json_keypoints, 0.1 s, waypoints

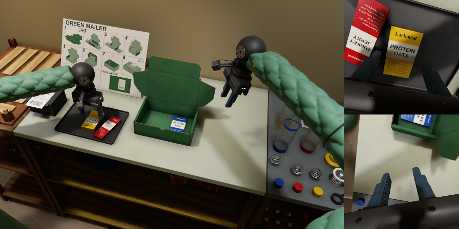R 812 -234 242, -1 17 -98, 87 48 8, 40. L 750 292 50, 0 0 -100, -3 100 0, 73. Base. Camera 45 -240 896, 68 18 -71, 29 -96 4
{"right": {"points": [813.4, -254.7, 360.5, 786.2, -248.2, 240.0, 838.2, -219.3, 244.7]}, "left": {"points": [750.3, 292.0, 169.7, 748.6, 338.9, 49.9, 751.6, 245.7, 49.6]}, "base": [0.0, 0.0, 0.000]}

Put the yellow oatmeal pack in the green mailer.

{"right": {"points": [812.5, -253.9, 361.0, 785.7, -247.9, 240.4, 837.6, -218.8, 245.1]}, "left": {"points": [751.0, 292.6, 148.8, 748.1, 339.4, 28.9, 754.3, 246.3, 28.8]}}
